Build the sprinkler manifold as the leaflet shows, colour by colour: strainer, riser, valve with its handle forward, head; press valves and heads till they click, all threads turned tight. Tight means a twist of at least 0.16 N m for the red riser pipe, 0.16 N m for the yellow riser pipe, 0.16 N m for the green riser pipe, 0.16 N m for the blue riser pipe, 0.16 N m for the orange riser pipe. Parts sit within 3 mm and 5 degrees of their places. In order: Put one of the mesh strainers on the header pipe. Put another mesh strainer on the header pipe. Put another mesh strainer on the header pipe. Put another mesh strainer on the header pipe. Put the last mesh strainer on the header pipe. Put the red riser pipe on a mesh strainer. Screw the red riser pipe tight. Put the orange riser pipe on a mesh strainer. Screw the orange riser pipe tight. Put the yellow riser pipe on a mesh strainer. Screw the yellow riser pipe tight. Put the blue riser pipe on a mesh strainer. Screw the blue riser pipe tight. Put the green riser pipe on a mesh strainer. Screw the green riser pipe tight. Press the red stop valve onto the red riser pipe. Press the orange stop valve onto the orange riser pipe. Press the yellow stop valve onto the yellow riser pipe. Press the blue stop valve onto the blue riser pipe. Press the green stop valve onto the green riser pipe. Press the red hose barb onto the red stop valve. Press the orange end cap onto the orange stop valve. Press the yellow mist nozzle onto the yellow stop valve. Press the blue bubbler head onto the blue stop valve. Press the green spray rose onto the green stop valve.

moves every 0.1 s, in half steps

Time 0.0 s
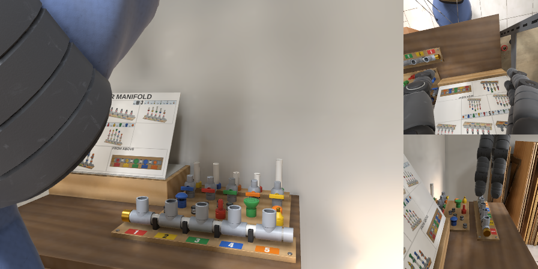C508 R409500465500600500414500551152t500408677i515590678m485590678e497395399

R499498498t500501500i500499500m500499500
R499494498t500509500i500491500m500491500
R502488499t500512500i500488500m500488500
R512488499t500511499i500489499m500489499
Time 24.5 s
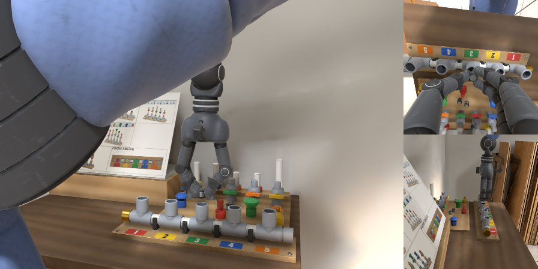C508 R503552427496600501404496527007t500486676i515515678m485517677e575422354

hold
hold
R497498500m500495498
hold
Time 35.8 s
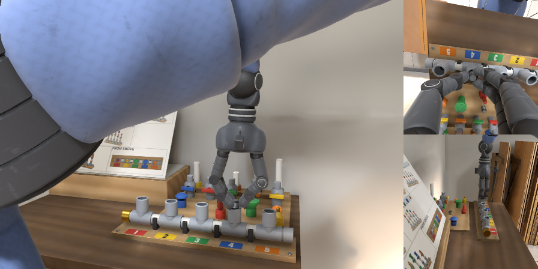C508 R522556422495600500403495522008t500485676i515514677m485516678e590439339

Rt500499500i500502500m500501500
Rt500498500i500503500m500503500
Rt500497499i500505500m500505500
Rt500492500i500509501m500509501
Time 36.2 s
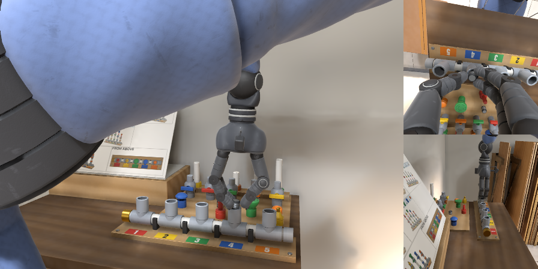C508 R523556422495600500403495522012t500481676i515516677m485517677e590439339

Rt500487500i500516501m500516501
Ri500517501m500517501
Rt500494500i500508500m500507500
Ri500501500m500499500
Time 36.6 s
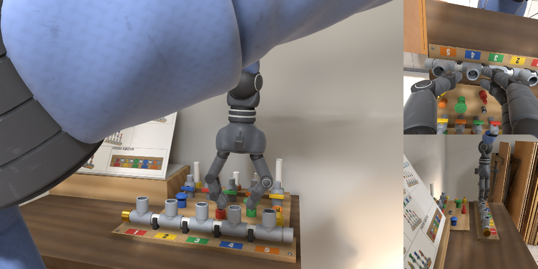C508 R522557421495600500403495522041t500469676i515532678m485533678e590439340

R497488502i500497500m500497500
R496474505
R494468525
R488472557500498497500e477480543
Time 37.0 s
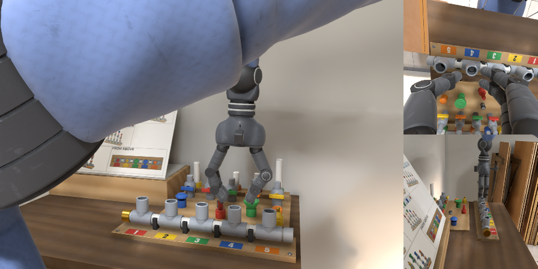C508 R522552424495600500403495522038t500469676i515530678m485530678e588437341

R485486582e468484567
R481498595499496498500e468496577
R483506596500496500500e469504579
R484510595502496499500e468508577
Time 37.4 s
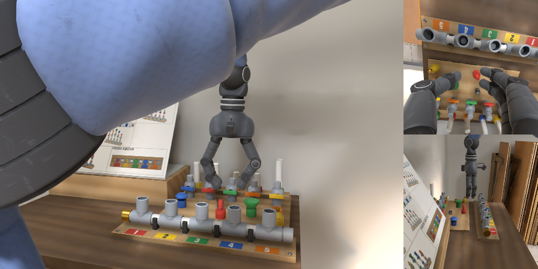C508 R519552444496600499402496520038t500469676i515529678m485530678e580434358

R486514594503496498500e466510574
R483520593e464516575
R485528582504498499500e468522567
R489538561
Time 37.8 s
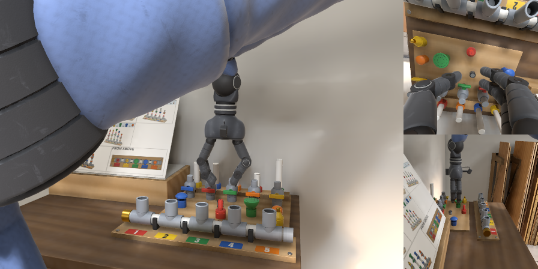C508 R517557465497600500402497518038t500469676i515529678m485530678e572437375

R492536536502498499500
R495528514
R497518502
R499510498
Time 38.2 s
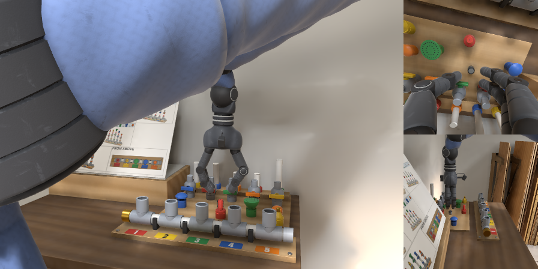C508 R516564470497600500401497517038t500469676i515529678m485530678e570441381

R499506498
hold
hold
hold
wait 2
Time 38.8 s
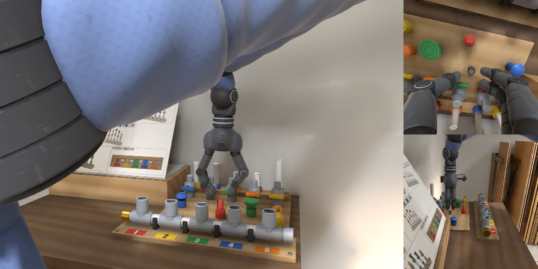C508 R516565470497600500401497517038t500469676i515529678m485530678e571442381

R497510500t500505500i500495500m500495500
R499524498
R499530498i500495500m500495500
R497526500t500504500i500495500m500495500
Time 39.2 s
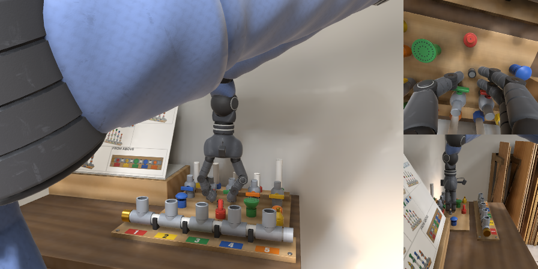C508 R517570470497600500401497517028t500474676i515524678m485525678e571445382

R496520498t500504500i500495500m500495500
R496514498t500504500i500495500m500495500
Rt500504500i500495500m500495500
Rt500504500i500495500m500495500
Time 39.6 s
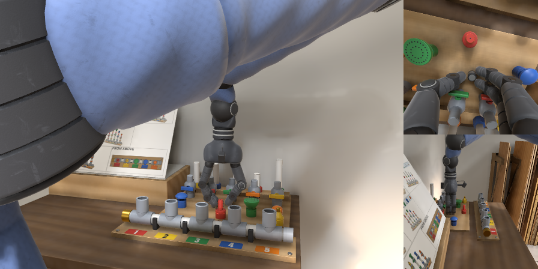C508 R516573469497600500401497517017t500479676i515518678m485519678e572447383

Rt500504500i500495500m500495500
Rt500504500i500495500m500495500
Rt500504500i500495500m500495500
Rt500500501i500499500m500499500
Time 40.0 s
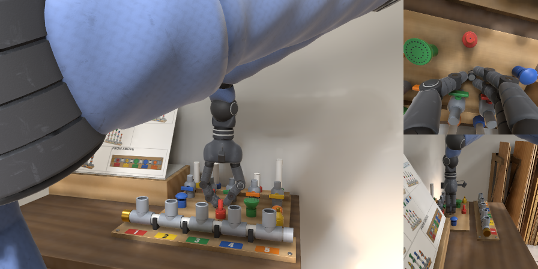C508 R516573469497600500401497517010t500482677i515514679m485515679e572447383

Rt500503498i500497498m500497498
Rt500507496i500495497m500495497
Rt500510496i500493497m500493497
hold
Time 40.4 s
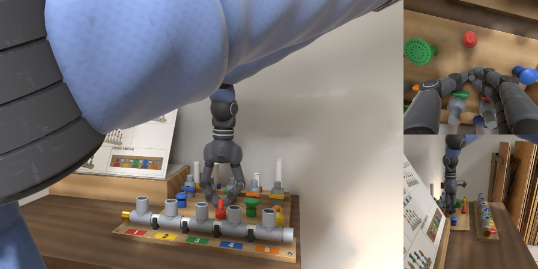C508 R516573469497600500401497517008t500483676i515513677m485514678e572447383

hold
R497492500e500496497
R499482498e501490494
R501468494e503486488
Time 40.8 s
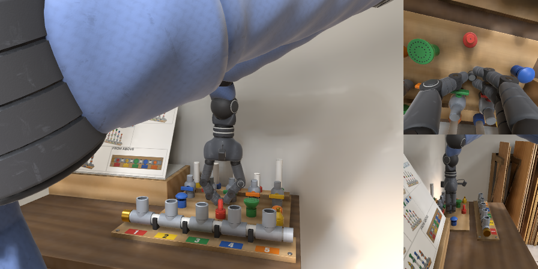C508 R517571469497600500401497517008t500483676i515513677m485514678e571445382

R503458488e507480480
R511446469500502500500e517474459
R521438449e527470439
R531444429498502501500e536476425
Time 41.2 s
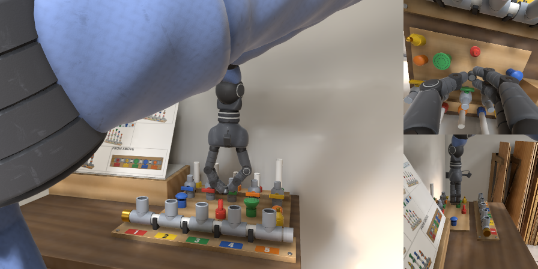C508 R520559461497600501402497518008t500483676i515513677m485514678e575439373

R537452419498502501500e540480417
R539460415498504501500e541486411
R539466413
R539468413497502500500
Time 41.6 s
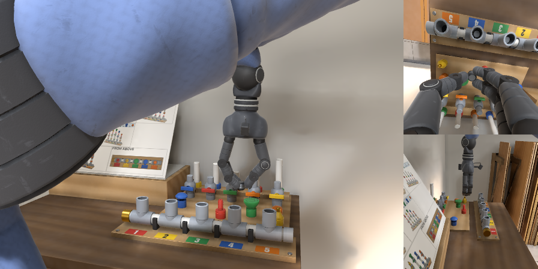C508 R529551442496600501402496520008t500483676i515513677m485514678e583435352

R539468413497504500500
R539472410e532498400
R541478411498502501500e528504401
R533496425
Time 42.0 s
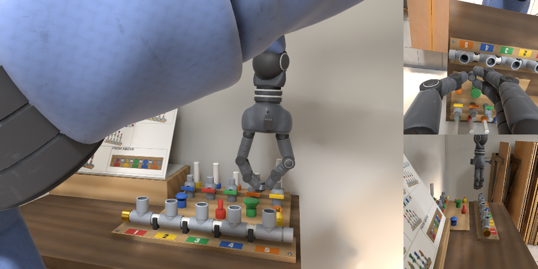C508 R538546422495600501403495522008t500483676i515513677m485514678e590435330

R525514441497502500500
R513524468
R501522492
R497514500
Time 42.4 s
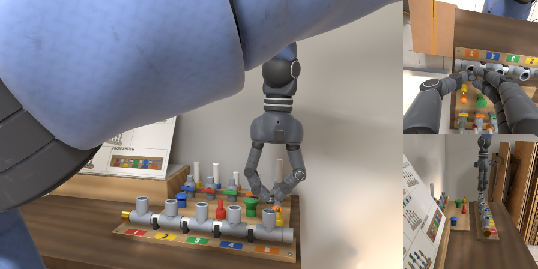C508 R541551416495600500403496523008t500483676i515513677m485514678e593439323

R497508500
hold
hold
hold
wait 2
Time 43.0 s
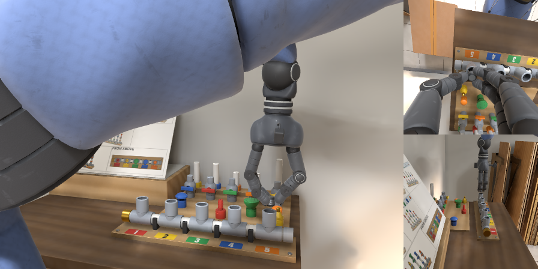C508 R541552416496600500403496523008t500483676i515513677m485514678e594440323

R497506500
R494512499
R496512498
R497508500
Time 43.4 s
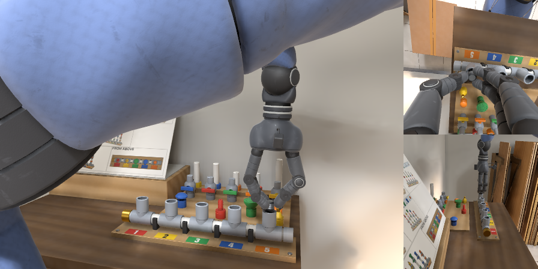C508 R541555416496600500403496523008t500483676i515513677m485514678e594441324

R497508500
R497508500e503504498
hold
hold
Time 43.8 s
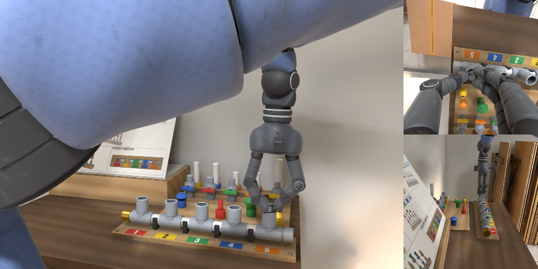C508 R541556416496600500403496523008t500483676i515513677m485514677e594442324

hold
Rt500504498i500497499m500497499
Rt500499500i500499500m500499500
Rt500499500i500502500m500502500
Rt500498500i500503500m500503500
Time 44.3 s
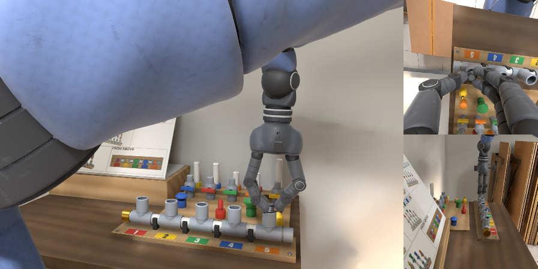C508 R541556416495600500403495523010t500481676i515514678m485514678e594442324

Rt500497500i500505500m500505500
Rt500492500i500511501m500510501
Rt500488500i500517500m500515500
Rt500491500i500516500m500511500
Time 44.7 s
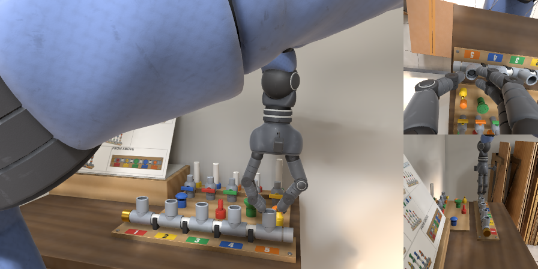C508 R541556416495600500403496523028t500473676i515524678m485524678e594442324

Ri500507500m500506500
hold
R497488502
R498470507502498499500i500499500
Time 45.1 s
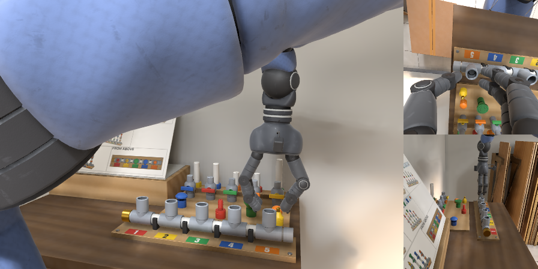C508 R541556416496600500403496523039t500469676i515531678m485530678e594441324

R499458528502492499500
R502456562499488498500e480472546
R503464590499482498500e470470570
R503474603500478500500e469478579
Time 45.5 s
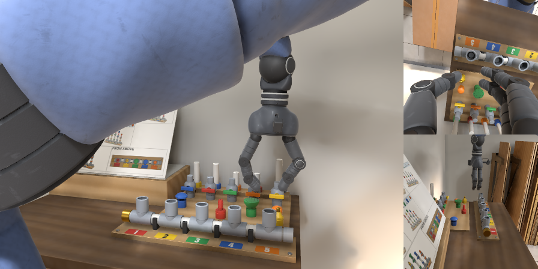C508 R542547429496600500401496513039t500469676i515531678m485530678e589435334

R504480605500476500500e467484583
R506482604502476499500e466488584
R504484605503474498500e463492583
R504486605503472498500e457492586
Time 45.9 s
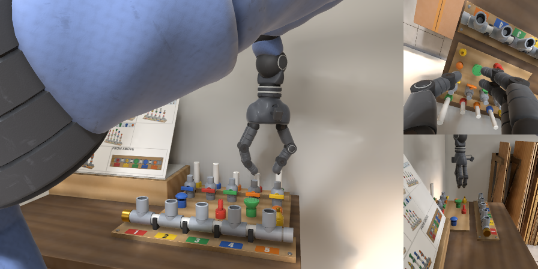C508 R544544453496600499400496494039t500469676i515531678m485530678e581431353

R504486605502474499500e451492585
R506484606502474499500
R506488606503474498500
R504496605503476498500
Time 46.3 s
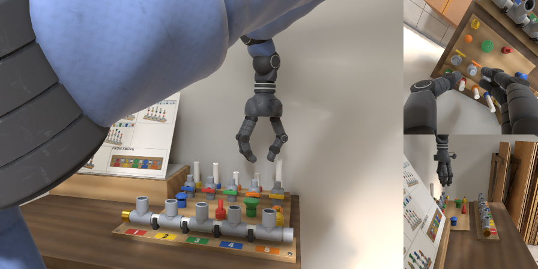C508 R546542476496600498404496474039t500469676i515531678m485530678e569430373

R504510595503480498500e447514583
R503528580503484498500e456522571
R502536552503490498500
R501534522503496498500
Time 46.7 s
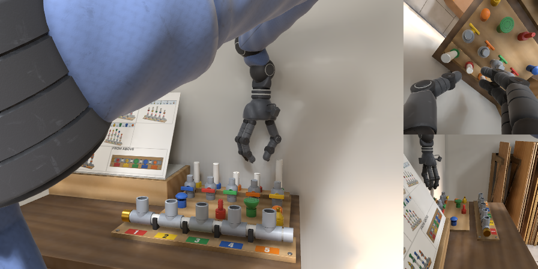C508 R547547494497600498408496462039t500469676i515531678m485530678e560433388

R501524502502498499500
R498514497
R496504498
R497500500
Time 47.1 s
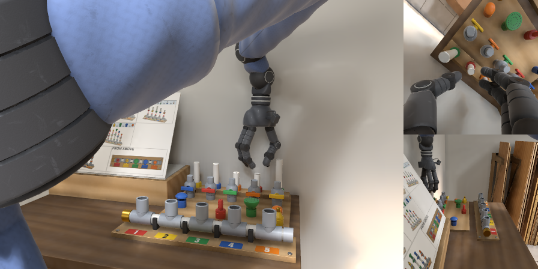C508 R547551495497600498408497461039t500469676i515531678m485530678e560435389

hold
hold
hold
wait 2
R499516498t500504500i500497500m500496500
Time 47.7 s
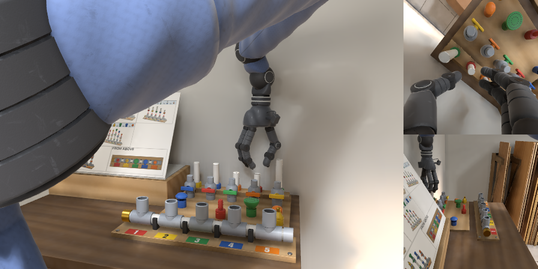C508 R547552495497600499408497461039t500469676i515531678m485530678e560436389

R499536498i500496500
R499544498t500504500i500496500m500496500
R497540500t500504500i500496500m500496500
R497530500t500504500i500496500m500496500
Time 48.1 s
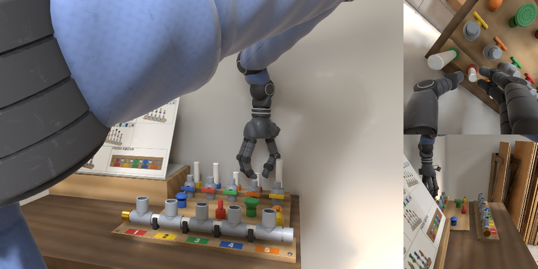C508 R548561495497600498408497461028t500474676i515526678m485524678e562441391

R496520498t500504500i500496500m500496500
R496508498t500504500i500496500m500496500
Rt500504500i500496500m500496500
Rt500504500i500496500m500496500
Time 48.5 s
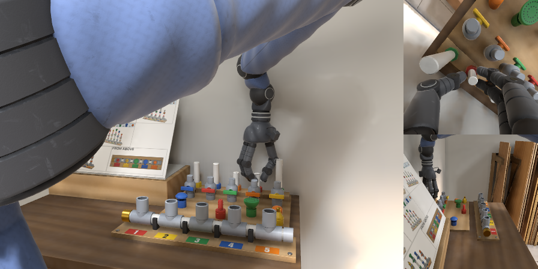C508 R548563495497600498408497461018t500479676i515521678m485520678e563443391

Rt500504500i500496500m500496500
Rt500504500i500496500m500496500
Rt500504500i500496500m500496500
Rt500501500i500496500m500495500
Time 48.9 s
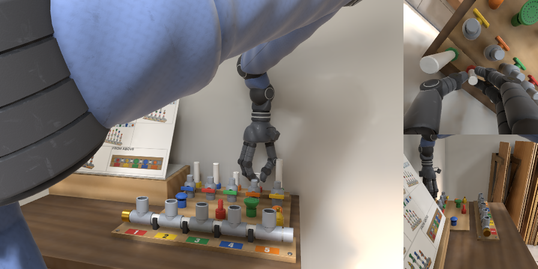C508 R548563495497600498408497461011t500483677i515516678m485516678e563443391

Rt500499500i500496500m500501500
R497498500i500496500m500501500
Ri500499500
Rt500507497i500497498m500493498
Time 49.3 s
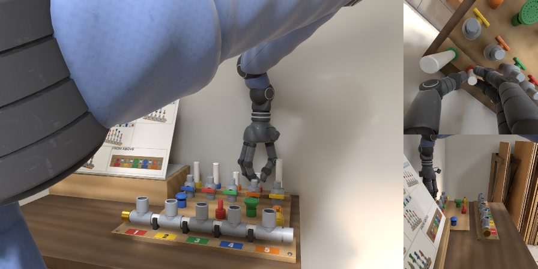C508 R548563495497600498408497461011t500482677i515514678m485517678e563443391

Rt500512495i500494497m500490496
R497496500t500511496
R497488500t500511496i500493498m500490497
R499480498500498500500t500512495i500492497m500489496
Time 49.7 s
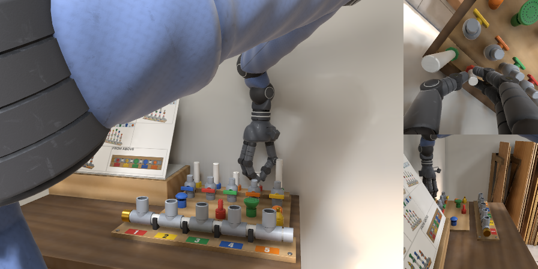C508 R548562495497600498408497461007t500485676i515513677m485515678e563443391

R496466498500492500500e492480496
R491450494500482500500
R474434482500460500500t500511496
R457426470500438500500
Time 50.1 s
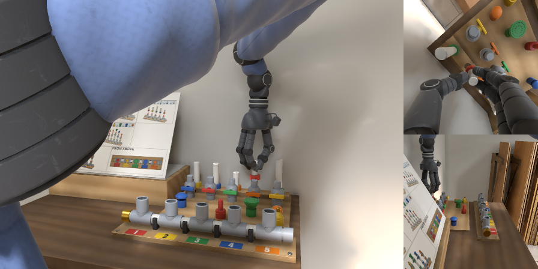C508 R544551492497600498420497441006t500485676i515512677m485515678e560434388

R439434459500422500500t500512495m500488495e473432478
R424448450497412500500t500514494i500491496m500486495
R418462445497406500500t500516493i500489496m500485494
R418472445498402501500t500517493m500484494e485462481
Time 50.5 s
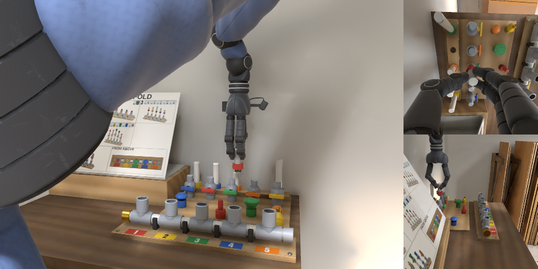C508 R528540481500600497476497403006t500485676i515512677m485515678e554419382

R419480443498400501500e492476483
R420484445497400500500i500489495
R422486447497400500500
R420488448497400500500
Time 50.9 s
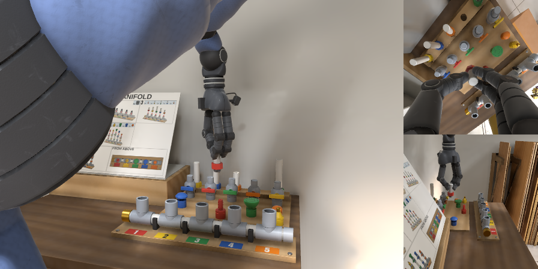C508 R511538470503600497551496414005t500485676i515512677m485515678e550410378

R422492447497400502500e469458489
R423492445497400502500
R423490445497400500500
R420492445499400498500
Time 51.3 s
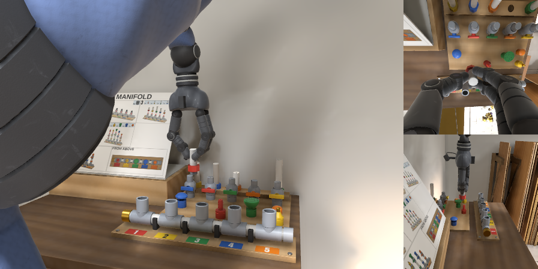C508 R493536458506600499596494474005t500485676i515512677m485515678e542400375

R416490443498400501500e465462484
R414490440498402501500e464462482
R413494438498408501500e468468487
R414500440498414501500e470476493
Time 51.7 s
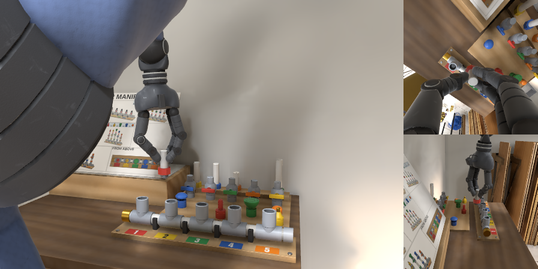C508 R475535445506600503589493546005t500485676i515512677m485515678e532391372

R423514448498428501500
R440528460498444501500
R466530478498468501500
R488526491500488500500
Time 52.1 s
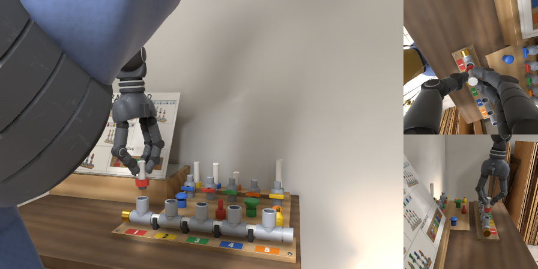C508 R464541438505600504567493574005t500485676i515512677m485515678e527389375

R496518498t500514494i500491497m500485494
R497508500500500503500t500510496i500494498m500488495
R497502500
hold
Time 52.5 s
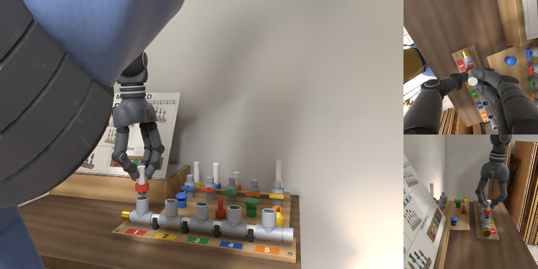C508 R464543438504600504566494575006t500485676i515512677m485515678e528391376

Rt500511495
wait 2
R497506500497500500500
R497514502496500501500
R497514502
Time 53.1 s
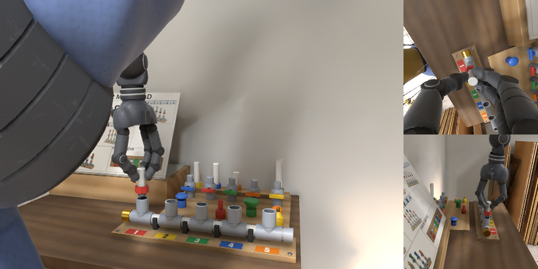C508 R464545438504600502566496575006t500485676i515512677m485515678e528393378

R497510500
R496508498e499504506
R497508500
R497504500
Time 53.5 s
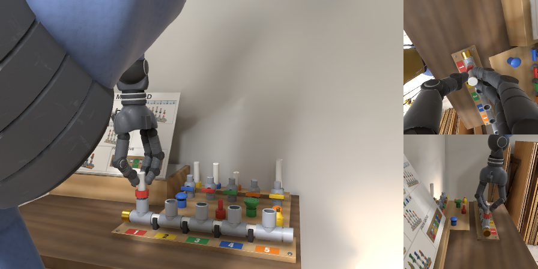C508 R464547438504600502566496575006t500485676i515512677m485515678e528394380

Rt500513494i500492497m500486494
Rt500514494i500491497m500484494
Rt500516493i500490496m500483493
R497502500500504500500
R497502500500522500500
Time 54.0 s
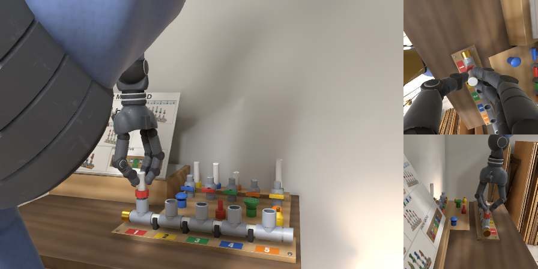C508 R464547438504600502569496572005t500485676i515511677m485515678e528394380

R498502501498544501500
R497502502500570503500e517518509
R497502502500588503500
R498502501500594503500
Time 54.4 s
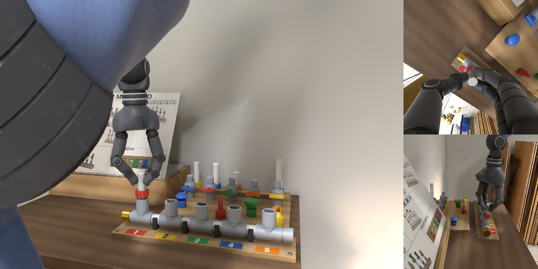C508 R464547439502600500597498525005t500485676i515511677m485515678e531397381

R500502503500596503500e528526507
R498502501501598502500
R498500501501598502500e529526505
R500502500502596503500
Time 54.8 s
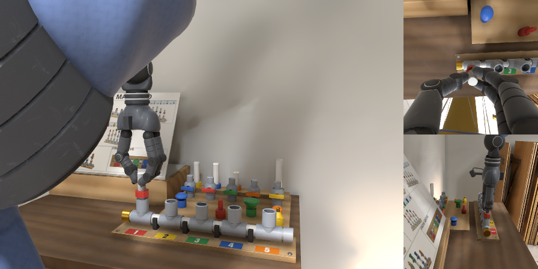C508 R464547439500600500588499453005t500485676i515511677m485514678e536402382

R500502500501596502500e528524504
R500500500500596500500
R497502500500596500500e519520505
R499502498500596500500
